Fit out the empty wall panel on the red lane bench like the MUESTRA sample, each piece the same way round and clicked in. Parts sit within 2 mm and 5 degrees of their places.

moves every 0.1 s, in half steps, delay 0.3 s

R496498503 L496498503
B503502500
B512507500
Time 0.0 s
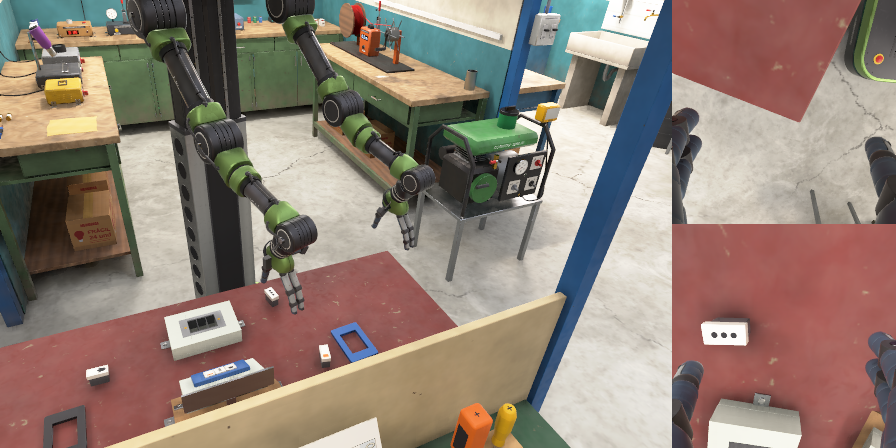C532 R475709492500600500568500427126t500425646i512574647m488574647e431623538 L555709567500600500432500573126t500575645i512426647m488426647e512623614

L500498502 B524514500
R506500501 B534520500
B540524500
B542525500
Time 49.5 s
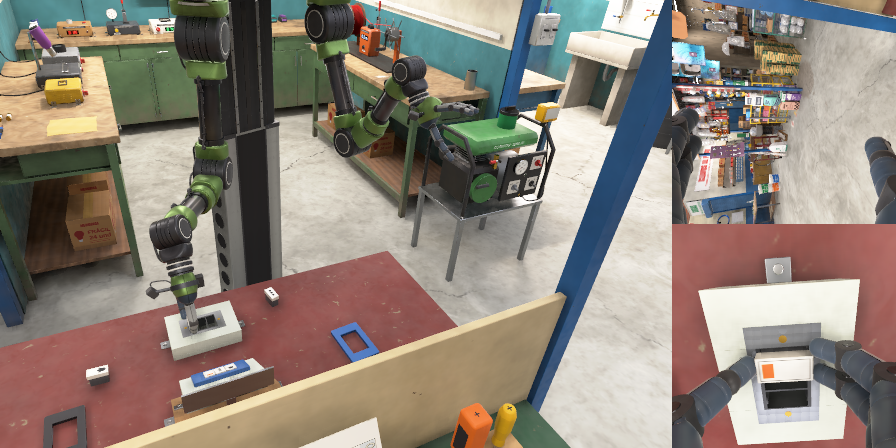C532 R421715469501600502454499589043t500470646i512529646m488530647e417662570 L591618553566526429483597519126t500575645i512426647m488426647e522655627

Rt500497500i500503500
Rt500498500
hold
R498496502
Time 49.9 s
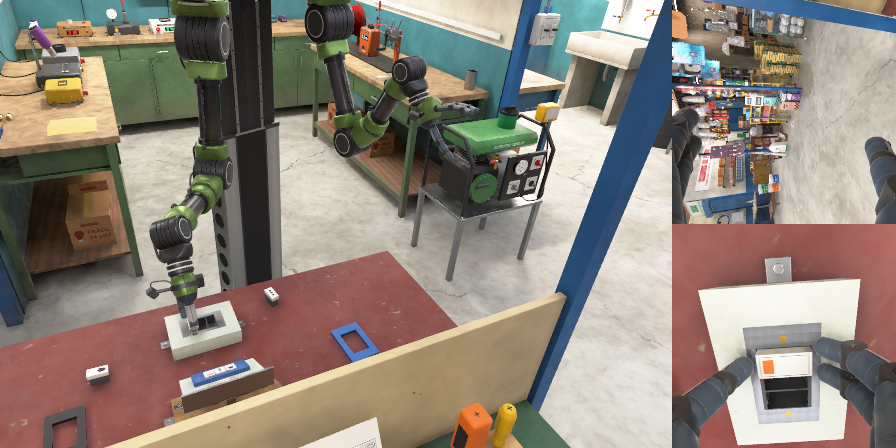C532 R421715469501600502454499589053t500465646i512534646m488535647e417662570 L591618553566526429483597519126t500575645i512426647m488426647e522655627

R498486502
R497478505
R492474520498500500500
R485478538496500501500
R481486549
R481496549
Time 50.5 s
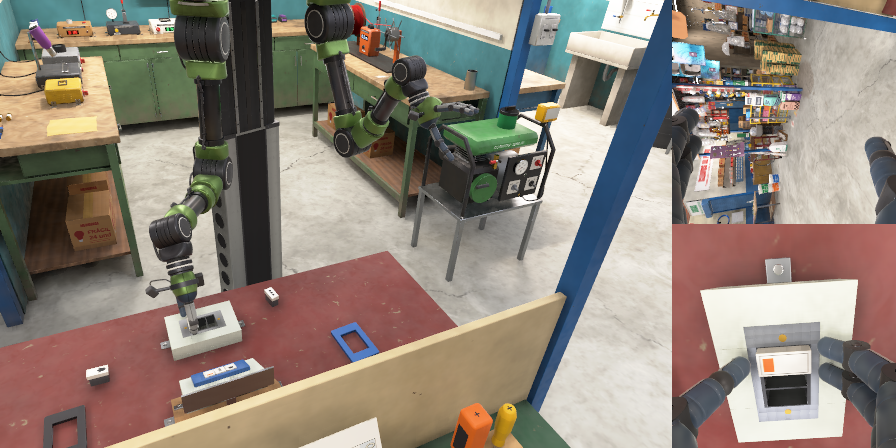C532 R421713469501600502454499589053t500464646i512534646m488535647e417662570 L591618553566526429483597519126t500575645i512426647m488426647e522655627

R485508536498500502500
R492520520
R496528509
R499532504
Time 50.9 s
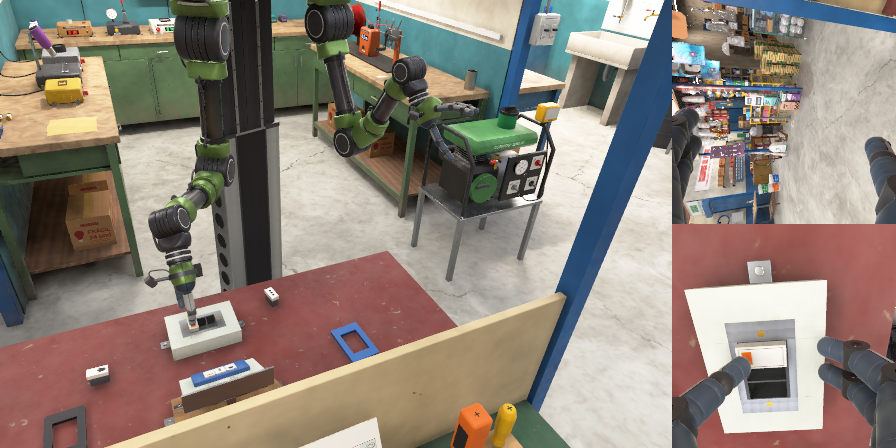C532 R418711475501600500454500589053t500464646i512534646m488535647e418662577 L590618553566526429483597519126t500575645i512426647m488426647e522655627

R499526504
hold
Rt500497501
hold
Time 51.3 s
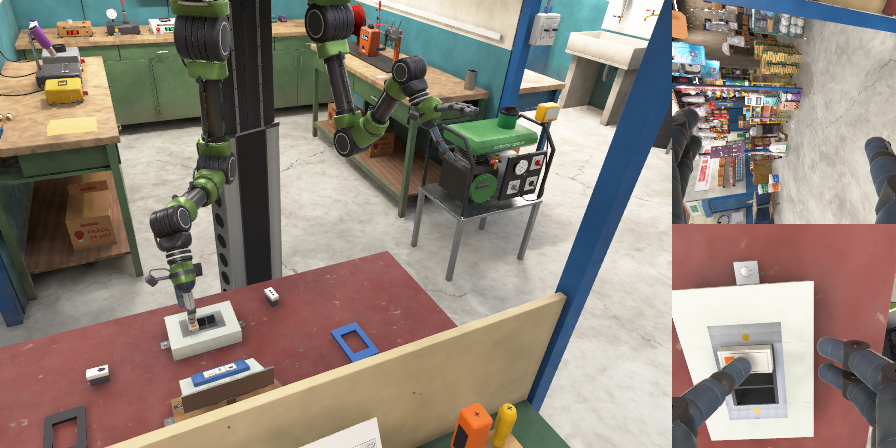C532 R418714476500600498454502589052t500466645i512534646m488535647e418662579 L591618554566526429482597519126t500575645i512426647m488426647e522655627

hold
R497502505t500497502
R494482501t500502502i500496500m500496500
R476464480506502501500t500504501i500495500m500495500
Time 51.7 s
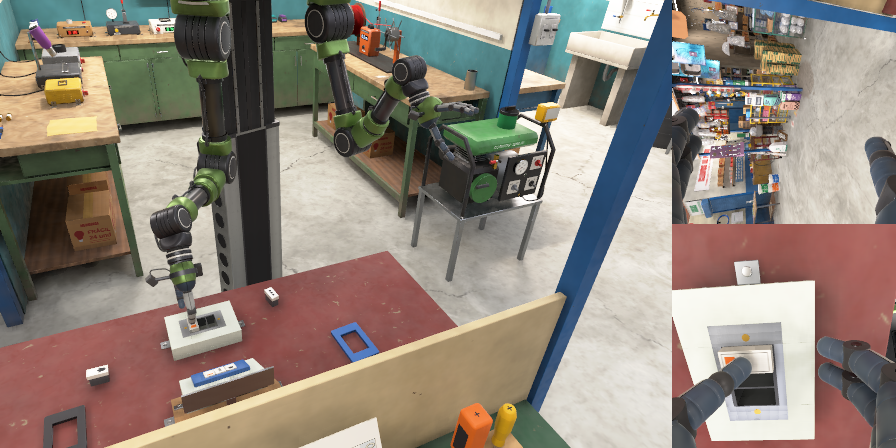C532 R418714476501600497454503589052t500466644i512534646m488535647e418662579 L591618554566526429482597519126t500575645i512426647m488426647e522655627

R454452454m500495500
R430450426502504500500t500505499i500495500m500495500
R413460411502504502500t500508498i500495499m500494499
R402472399500504502500t500503500i500498500m500497500
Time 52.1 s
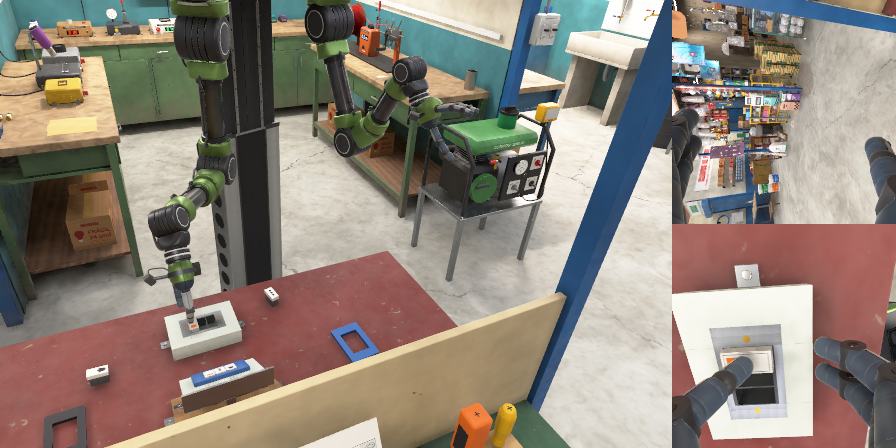C532 R415711474500600499455501589046t500468646i512530646m488531647e418662576 L591618553566526429482597519126t500575645i512426647m488426647e522655627

R397480392500504502500t500507499i500495499m500494499
R397488390500506500500t500498501i500500501m500501500
R395494391m500501500
R395500392498506500500
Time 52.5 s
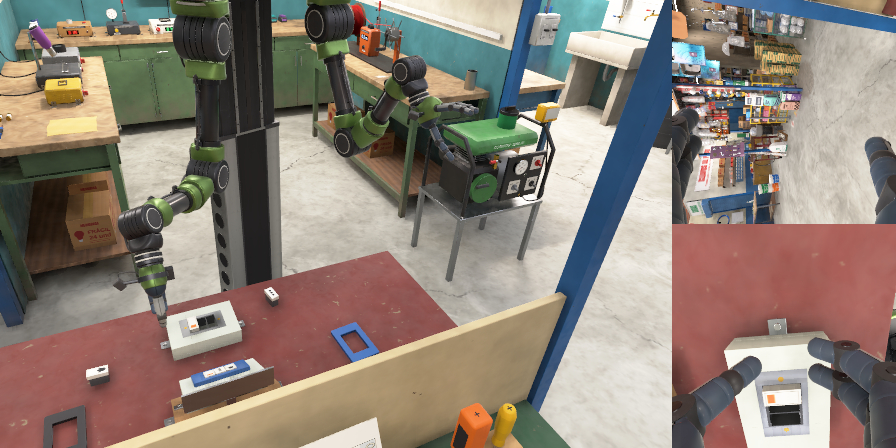C532 R401706459500600500457500590035t500474645i512526646m488526646e413660559 L590618553566526429483597519126t500575645i512426647m488426647e522655627

R398504396
R411510410498504500500
R428514427
R454518454
